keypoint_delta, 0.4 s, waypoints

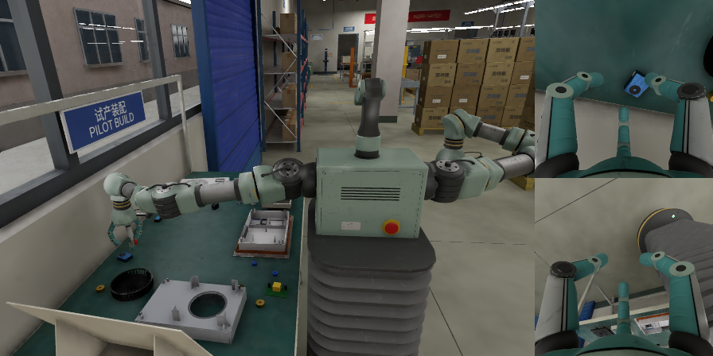R 644 497 1134, 0 100 0, -85 0 -52, 53, tips 0 -34 147, 30 17 147, -30 17 147. L -548 665 1084, -5 100 3, 58 5 -81, 66, tips 0 41 146, 36 -21 146, -36 -21 146. Base. Camera 1545, -1 36 93, 100 3 0

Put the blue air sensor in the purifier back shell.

R500500500t500500500i500501501m500501501 L499538501502500497494499502t500500500i500500500m500500500 B500500500
